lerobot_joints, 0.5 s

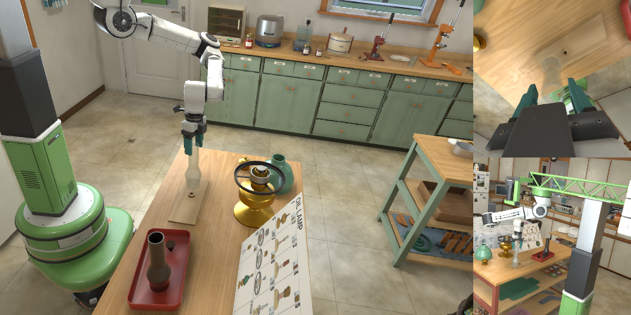R joints -43 73 112 121 -64 -81 -60, 620 -112 196, 0 -1 -100, -40 -92 0, 62. Torso joints 609. Base. Camera 782 -1097 840, 0 83 -56, 99 6 9
{"j1.pos": -42.9, "j2.pos": 73.0, "j3.pos": 111.8, "j4.pos": 120.6, "j5.pos": -64.0, "j6.pos": -80.6, "j7.pos": -59.7, "grip.pos": 66, "t1.pos": 609.2, "forward.pos": 0.0, "left.pos": 0.0, "turn_left.pos": 0.0}

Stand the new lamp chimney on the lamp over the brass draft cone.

{"j1.pos": -42.5, "j2.pos": 73.0, "j3.pos": 113.2, "j4.pos": 119.6, "j5.pos": -63.3, "j6.pos": -79.2, "j7.pos": -59.2, "grip.pos": 39, "t1.pos": 608.2, "forward.pos": 0.2, "left.pos": 0.1, "turn_left.pos": 0.0}
